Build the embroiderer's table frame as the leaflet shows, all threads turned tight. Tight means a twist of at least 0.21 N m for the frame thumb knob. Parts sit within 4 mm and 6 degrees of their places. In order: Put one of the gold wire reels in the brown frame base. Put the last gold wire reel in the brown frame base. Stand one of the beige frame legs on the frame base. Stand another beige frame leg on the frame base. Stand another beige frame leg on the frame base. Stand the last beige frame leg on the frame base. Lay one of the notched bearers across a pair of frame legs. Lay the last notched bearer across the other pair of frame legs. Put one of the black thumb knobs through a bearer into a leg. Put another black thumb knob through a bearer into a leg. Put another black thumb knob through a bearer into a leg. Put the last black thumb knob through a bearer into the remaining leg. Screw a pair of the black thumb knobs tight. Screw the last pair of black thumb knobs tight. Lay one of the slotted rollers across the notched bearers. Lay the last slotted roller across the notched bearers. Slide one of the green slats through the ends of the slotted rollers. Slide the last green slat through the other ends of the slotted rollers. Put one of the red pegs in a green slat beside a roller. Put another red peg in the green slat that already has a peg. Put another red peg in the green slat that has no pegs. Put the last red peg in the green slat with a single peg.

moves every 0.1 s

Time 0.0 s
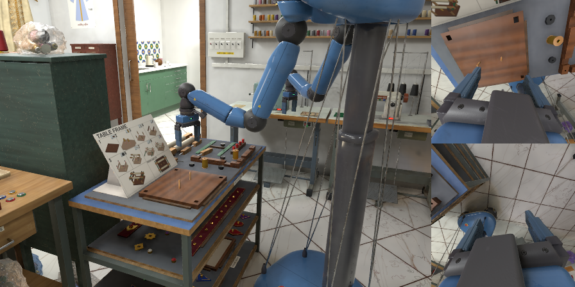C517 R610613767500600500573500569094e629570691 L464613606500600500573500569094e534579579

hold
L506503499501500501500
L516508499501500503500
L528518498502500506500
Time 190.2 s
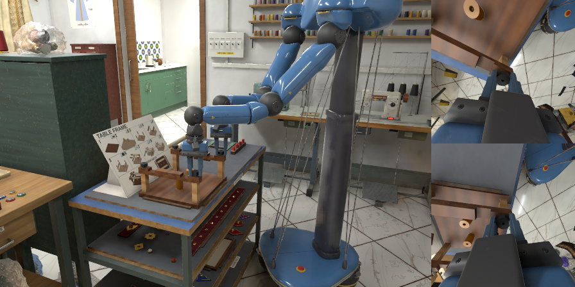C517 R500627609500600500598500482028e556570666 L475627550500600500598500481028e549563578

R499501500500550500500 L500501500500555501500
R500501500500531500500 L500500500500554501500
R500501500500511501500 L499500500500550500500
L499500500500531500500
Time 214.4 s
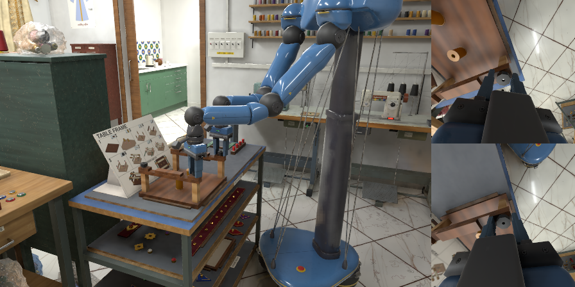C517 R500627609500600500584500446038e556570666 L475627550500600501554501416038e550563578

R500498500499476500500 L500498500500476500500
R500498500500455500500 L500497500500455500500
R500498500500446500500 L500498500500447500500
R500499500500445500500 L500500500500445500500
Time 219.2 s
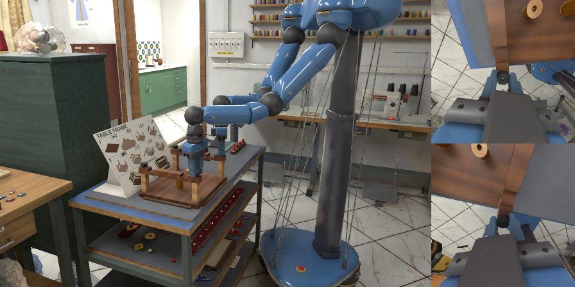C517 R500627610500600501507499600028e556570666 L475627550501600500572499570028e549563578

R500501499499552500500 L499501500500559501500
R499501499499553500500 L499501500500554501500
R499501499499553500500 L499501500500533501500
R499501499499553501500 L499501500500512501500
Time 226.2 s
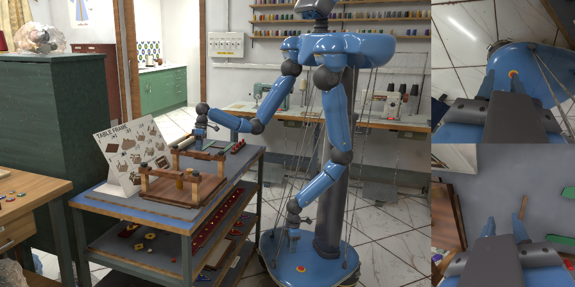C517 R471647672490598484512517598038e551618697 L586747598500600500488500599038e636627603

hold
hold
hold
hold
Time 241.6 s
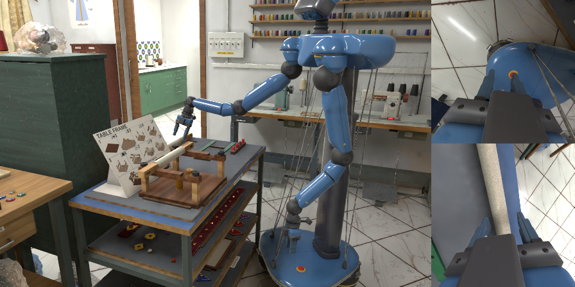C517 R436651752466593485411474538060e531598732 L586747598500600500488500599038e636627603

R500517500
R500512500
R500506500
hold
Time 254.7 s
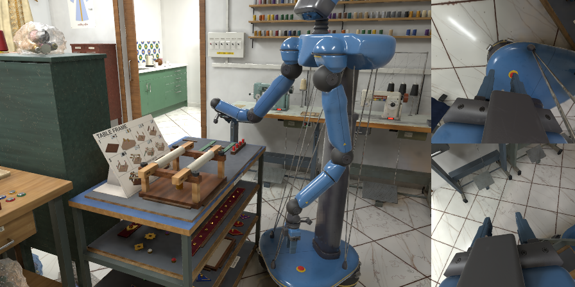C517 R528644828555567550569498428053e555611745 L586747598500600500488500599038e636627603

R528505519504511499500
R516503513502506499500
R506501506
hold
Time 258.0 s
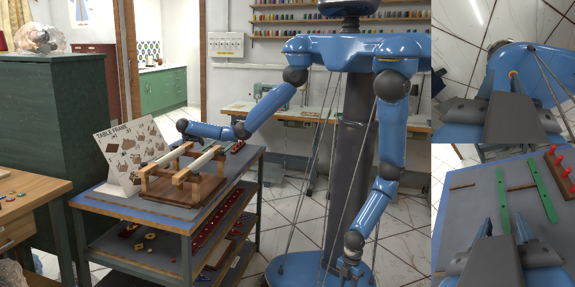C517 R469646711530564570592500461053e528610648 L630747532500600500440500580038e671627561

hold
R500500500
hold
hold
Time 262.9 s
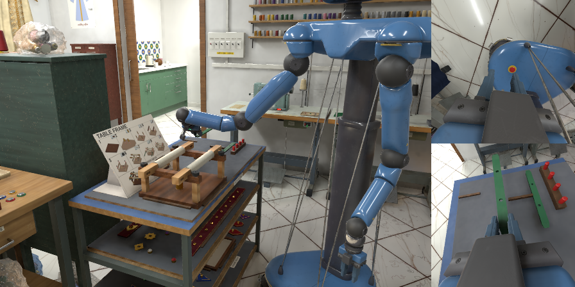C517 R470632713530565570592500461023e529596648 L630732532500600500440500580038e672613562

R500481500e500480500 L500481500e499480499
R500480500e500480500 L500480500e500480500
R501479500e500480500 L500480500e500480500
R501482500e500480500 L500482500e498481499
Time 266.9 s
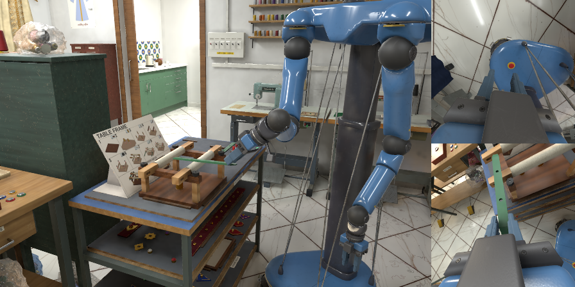C517 R508605523433570525549517585023e568588583 L630720532500600500440500580038e671599561

R544517471511492499500
R537520479511493500500
R525525487509495500500
R513529493507496500500
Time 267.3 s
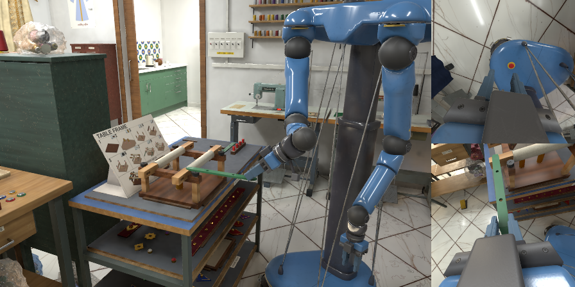C517 R522615514430565529541503591023e575584576 L630720532500600500440500580038e671599561

R502530499504498500500
R495527503502499500500
R491519504
R492510504
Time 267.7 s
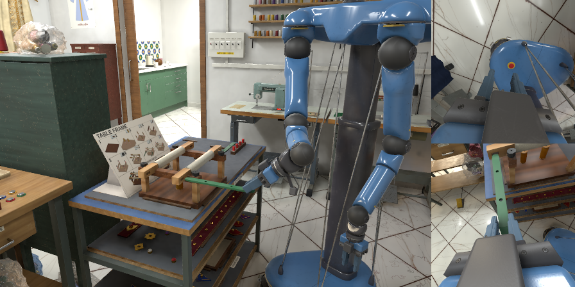C517 R520625515430564530540500592023e575584576 L630720532500600500440500580038e671599561

R495503503
R498501501
R499500500
hold
hold
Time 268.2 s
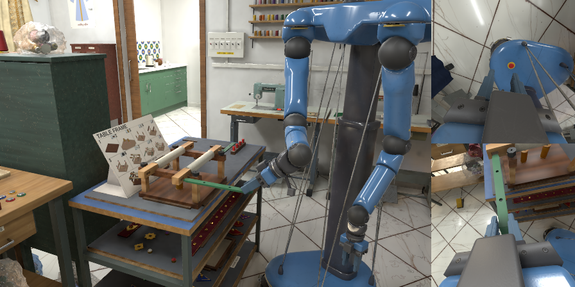C517 R519626516430564530540500592023e575584577 L630720532500600500440500580038e671599561

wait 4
R499499501
R497499501
R495499502
R494499503
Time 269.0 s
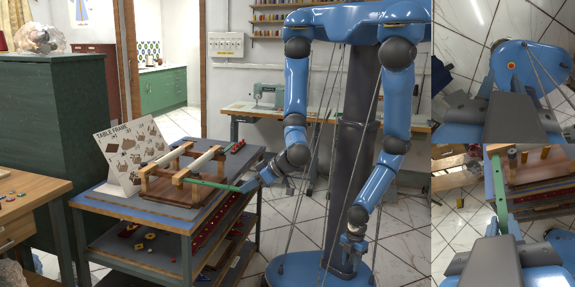C517 R518626516430564530540500592023e574585577 L630720532500600500440500580038e671599561

R493499503
R493499503
R494500503
R495500503501500500500
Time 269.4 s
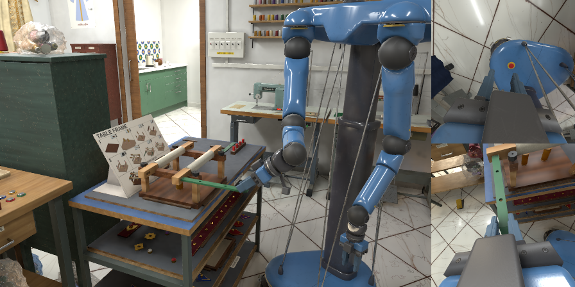C517 R515625517430564530540500592023e573585578 L630720532500600500440500580038e671599561

hold
R499499500
hold
hold
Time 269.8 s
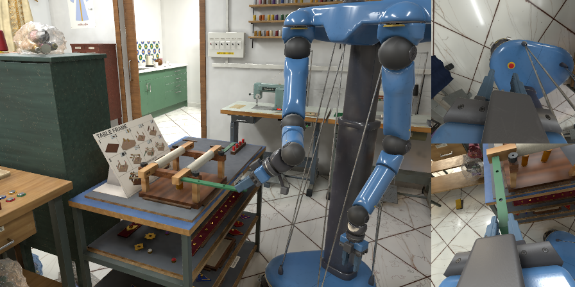C517 R514625518430564531540500592023e573585578 L630720532500600500440500580038e671599561

R490500505
R480500509
R473500512
R470500513
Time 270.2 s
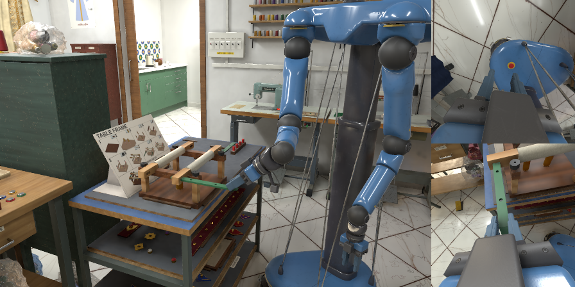C517 R505625522430564531540500592023e570586580 L630720532500600500440500580038e671599561

R469500514
R469500514
R470500513
R472499513
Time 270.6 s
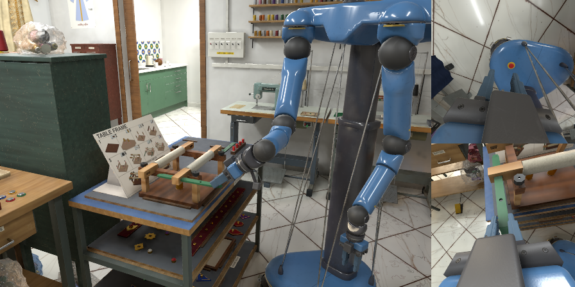C517 R491626528430564531540499592023e564587583 L630720532500600500440500580038e671599561

R477499510
R485499507
R493499504
R497500501
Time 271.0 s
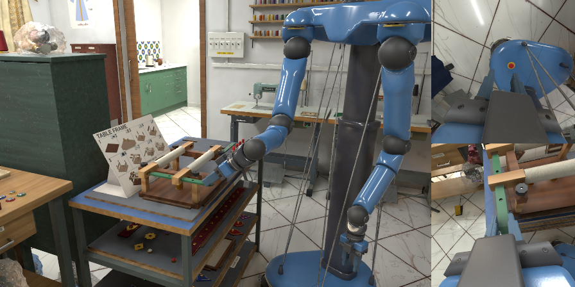C517 R485626530430564531540500592023e562587584 L630720532500600500440500580038e671599561

hold
R500499500
hold
hold
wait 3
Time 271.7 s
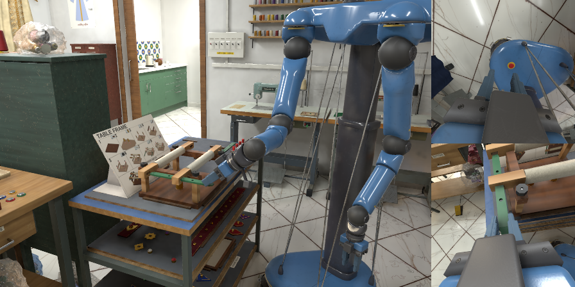C517 R485626530430564531540500592023e561587584 L630720532500600500440500580038e671599561

R496500502
R491500504
R489500505
R489500506
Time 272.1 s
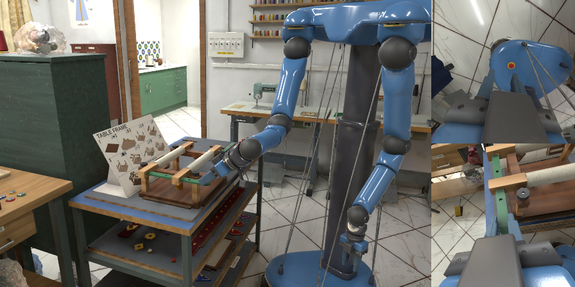C517 R481626532430564531540500592023e560587585 L630720532500600500440500580038e671599561

R485499507
R480499509
R476500511
R475500511
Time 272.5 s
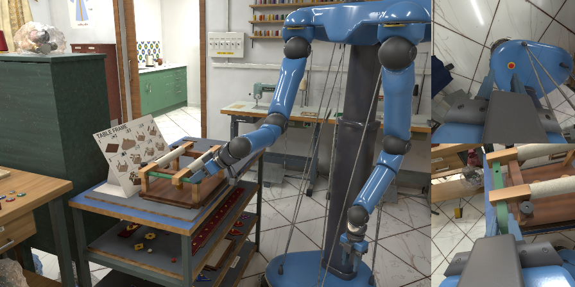C517 R472626536430564531540499592023e556586586 L630720532500600500440500580038e671599561

R478499510
R483500507
R491500504
hold
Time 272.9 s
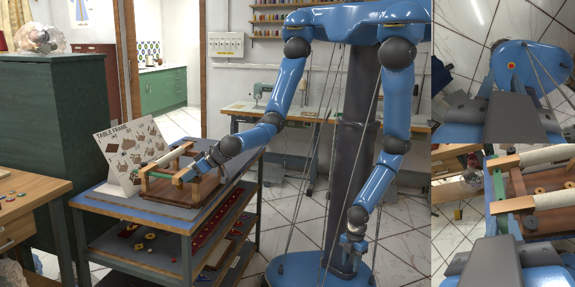C517 R466626539430564531540500592023e553585586 L630720532500600500440500580038e671599561

hold
hold
hold
R500499500500500500516
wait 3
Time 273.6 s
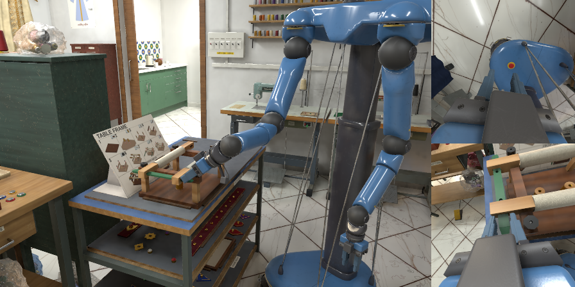C517 R466626539430564531540500592031e553585586 L630720532500600500440500580038e671599561

hold
hold
R501499499
R508493497
R516486494
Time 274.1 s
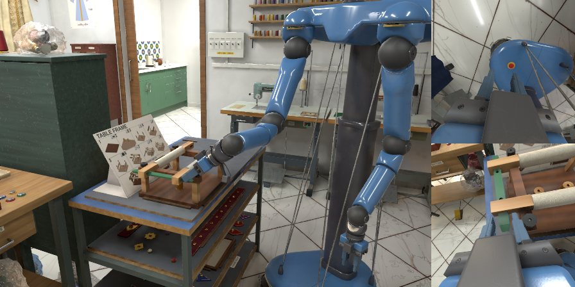C517 R468623538430564531540500592039e554585586 L630720532500600500440500580038e671599561

R518483496500501499500
R514483501499502499500
R503486512497504499500
R492489525496506498500
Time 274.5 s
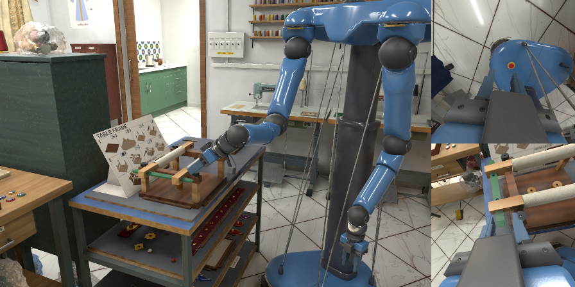C517 R473617539431566531543501591039e556587588 L630720532500600500440500580038e671599561

R483491539495508497500
R478493548494510496500
R477495553494511496500
R478496556494512496503
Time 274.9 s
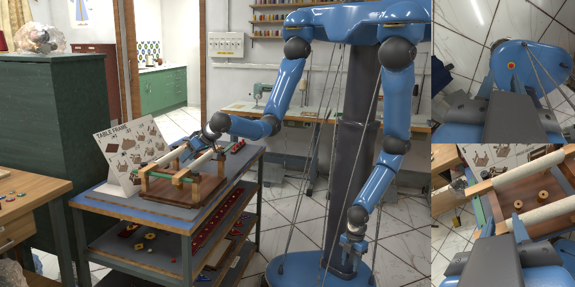C517 R463614562442573535557507582039e552590596 L630720532500600500440500580038e671599561

R480497557494512496500
R482498557494512497500
R485498558495512497500
R488498559496512497500
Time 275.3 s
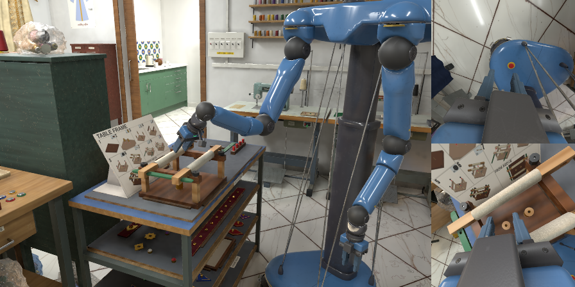C517 R456613585451579537570510571042e547592606 L630720532500600500440500580038e671599561

R491499560496512497500
R494499560496512497500
R497499560497512497500
R500499561497513497500
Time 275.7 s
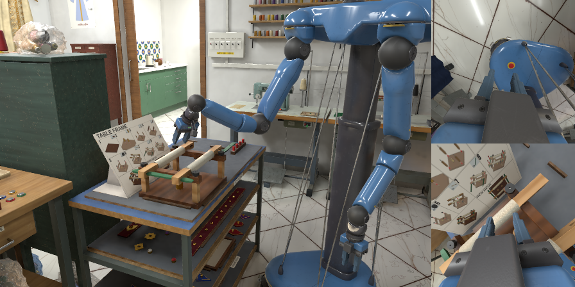C517 R453613615464584541584510554042e544593616 L630720532500600500440500580038e671599561

R503500561498513497500
R506500560498513497500
R509500560498514497500
R512500560499514498500
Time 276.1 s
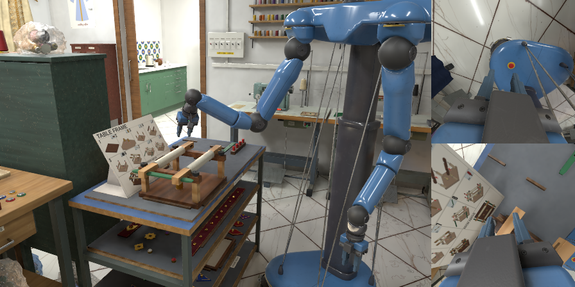C517 R456613643476587544593508535042e542593625 L630720532500600500440500580038e671599561

R516501559500513498500
R519502558500514497503
R522502557500514498500
R524503556500514498500
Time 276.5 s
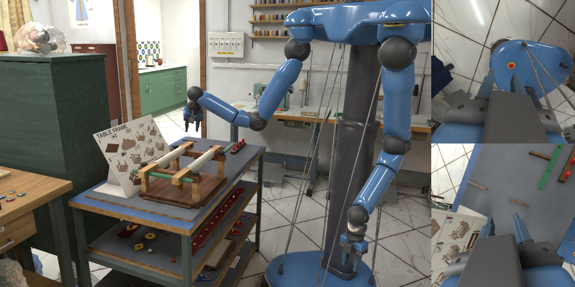C517 R463614665487588546598505517042e544594634 L630720532500600500440500580038e671599561

R528504555501514498500
R530504554502514498500
R533505551502514498500
R536507549502514498500
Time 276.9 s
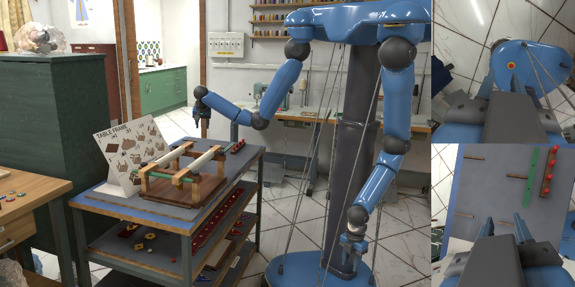C517 R479616692502587549600502492045e548595641 L630720532500600500440500580038e671599561

R539510547503514498500
R541514544504514498500
R541519540504513498500
R540523537504512498500
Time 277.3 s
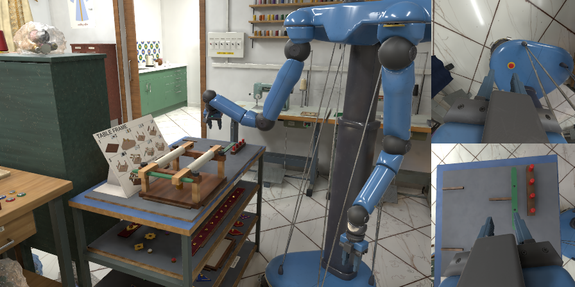C517 R494622710514585551597500474045e555597646 L630720532500600500440500580038e671599561

R536529530503511498500
R529535522503508499500
R519538513503505500500
R511537507502503500500
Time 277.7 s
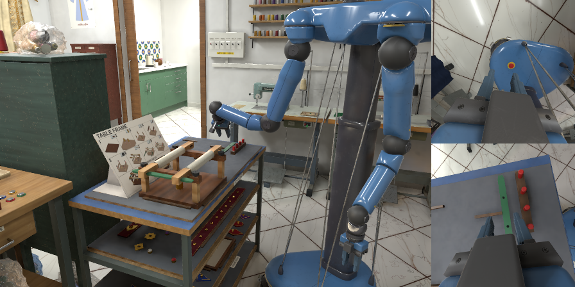C517 R508640721522582553592500461045e561599646 L630720532500600500440500580038e671599561

R505528503
R502517501
R500508500500500500500
R500503500
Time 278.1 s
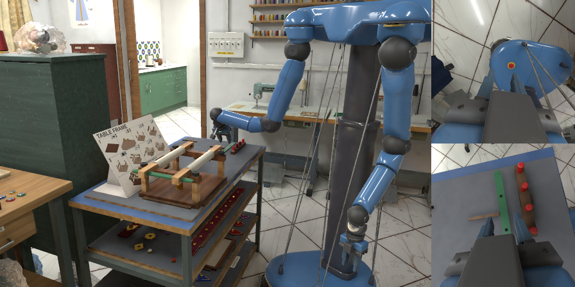C517 R509646721523582553592500460045e562600646 L630720532500600500440500580038e671599561

hold
hold
R500500499
hold
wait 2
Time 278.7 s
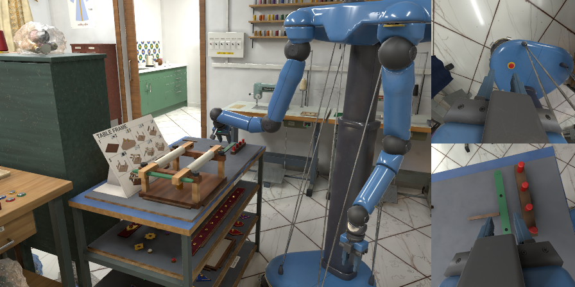C517 R509647721523582553592500461045e562600646 L630720532500600500440500580038e671599561

R500508500
R500517499
R500521499
R500521499
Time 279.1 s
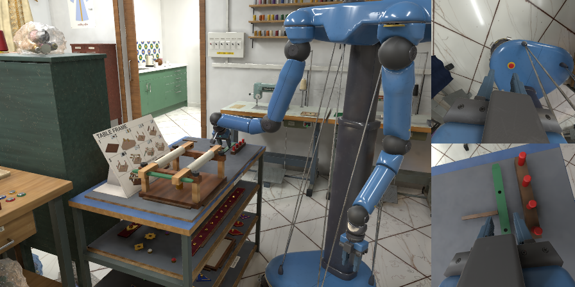C517 R509654721523582553592500461045e562600646 L630720532500600500440500580038e671599561

R500517500
R500513500
R500506500
hold
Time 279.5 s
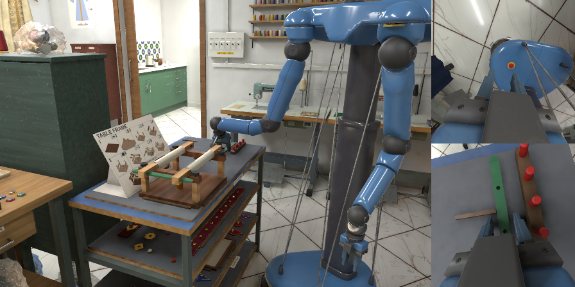C517 R509659721523582553592500461045e562599646 L630720532500600500440500580038e671599561

R500500500
R500500500500500500460
R500500500500500500460
R500500500500500500460
hold
R500500500500500500460
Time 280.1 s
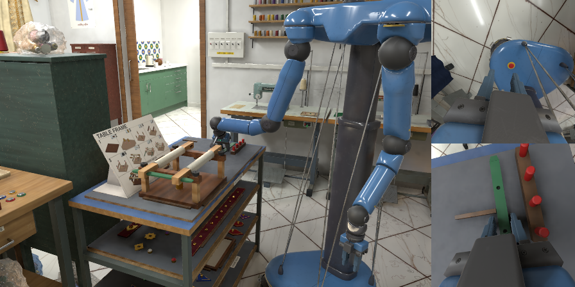C517 R509659721523582553592500461027e562599646 L630720532500600500440500580038e671599561

hold
hold
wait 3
R501494500
R501488500
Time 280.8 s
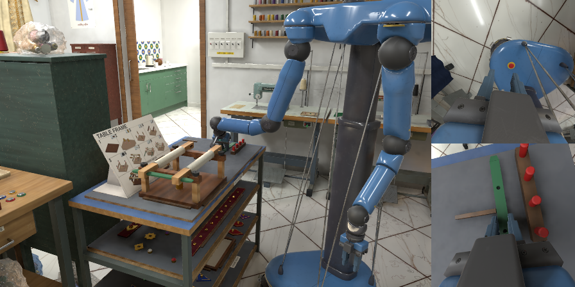C517 R509658721523582553592500461023e562600646 L630720532500600500440500580038e671599561

R500482500
R500478499
R500475492499499500500
R500474482499497500500
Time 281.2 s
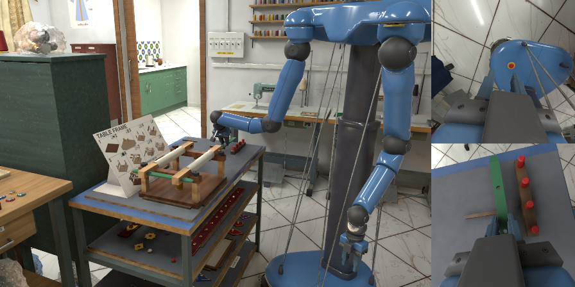C517 R509649719522582552592500461023e563600645 L630720532500600500440500580038e671599561

R499476467498494499500
R498479454496491499500
R499483446495489499500
R501487441495488499500
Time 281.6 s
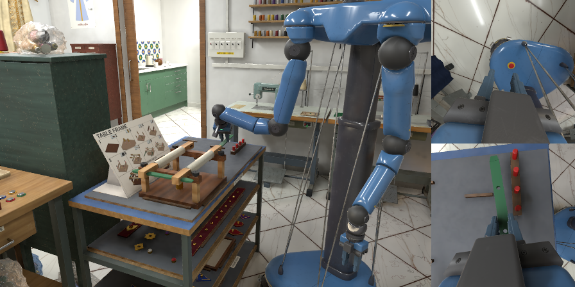C517 R508639700516585551596498474023e571602638 L630720532500600500440500580038e671599561

R503489439495486500500
R505491440495485500500
R508492440495484500500
R511492440495483500500
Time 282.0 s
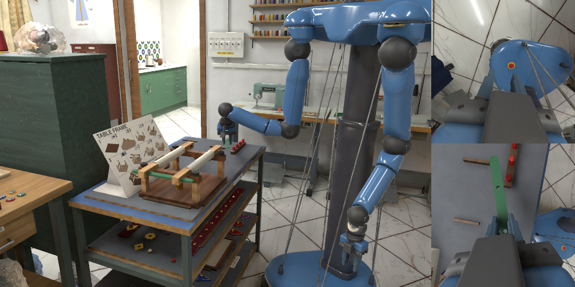C517 R511634673504588547600497497023e584603632 L630720532500600500440500580038e671599561

R515492441495482501500
R518493441496480501500
R522493443497479501500
R525493445497478501500
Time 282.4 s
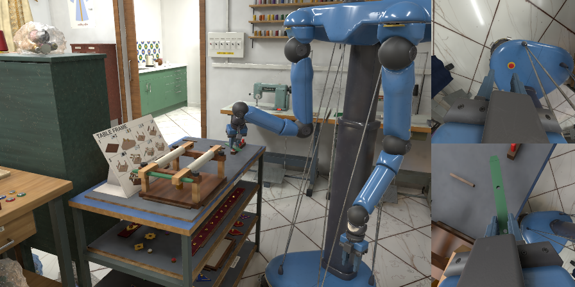C517 R519631647489590542596499527023e600602634 L630720532500600500440500580038e671599561

R527493449498476502500
R529493453499475503500
R528494459501476503500
R526495465502477503500
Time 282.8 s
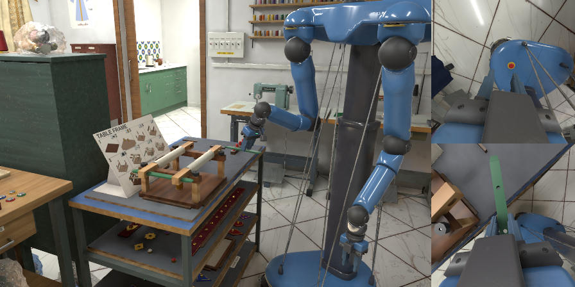C517 R531627627471589535580502560023e611598650 L630720532500600500440500580038e671599561

R524494468502477504500
R521494469504476504500
R516496471505476505500
R506499475505479505500
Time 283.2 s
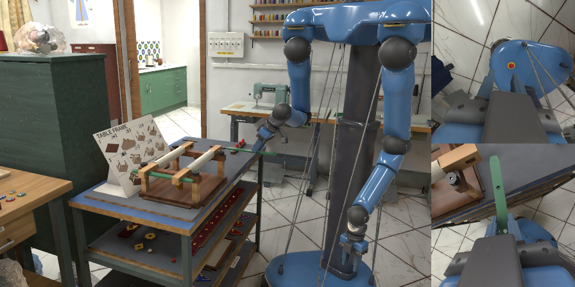C517 R540625615456586528557502582023e602594667 L630720532500600500440500580038e671599561

R496501480505484504500
R492503490503491502500
R492504499
R495503502
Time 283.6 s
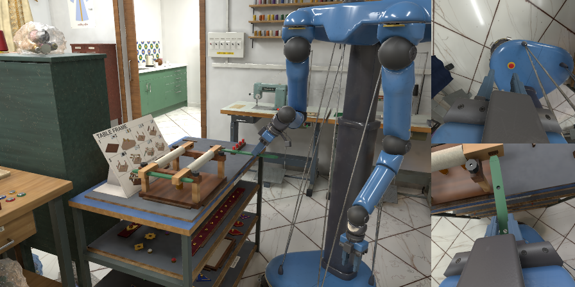C517 R538626608447582523540500592023e599595667 L630720532500600500440500580038e671599561

R498501501
hold
R499500500
hold
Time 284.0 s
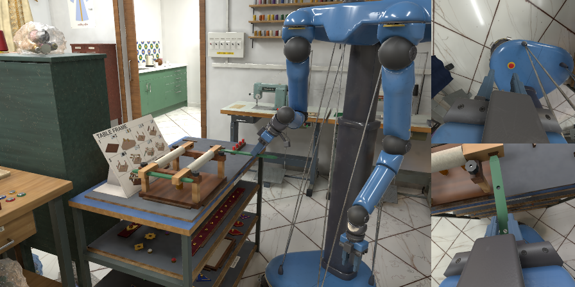C517 R537626609447582523540500592023e600595667 L630720532500600500440500580038e671599561

R500500500
hold
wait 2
R499500501
R498500503500499500500
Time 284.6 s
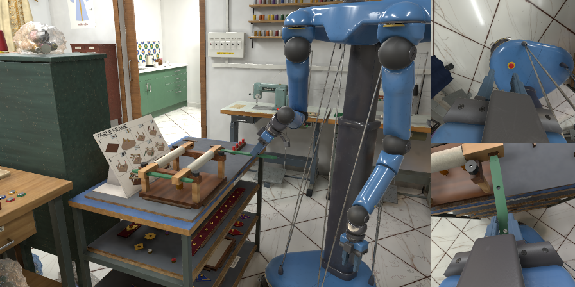C517 R537626609447582523540500592023e600595667 L630720532500600500440500580038e671599561

R497500503
R495500503
R493500503
R493499503
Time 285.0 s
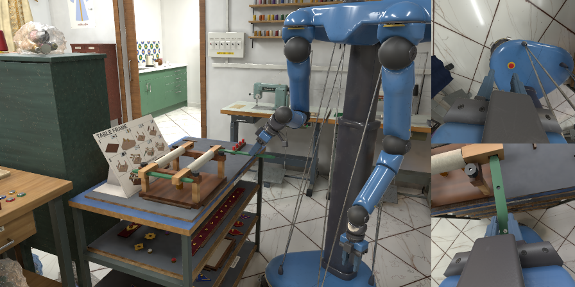C517 R535626610447582522539500592023e603595666 L630720532500600500440500580038e671599561

R494499502
R495500502
R497500501
hold
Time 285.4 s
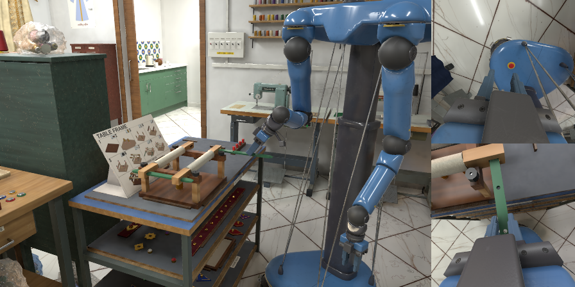C517 R533626611447582522539500592023e605595665 L630720532500600500440500580038e671599561

hold
R490500504
R480500509
R474499512
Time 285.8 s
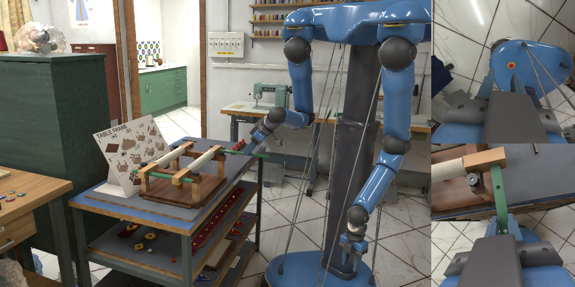C517 R528626613447582522539500592023e608595661 L630720532500600500440500580038e671599561

R470499513
R468499513
R468499513
R469500513
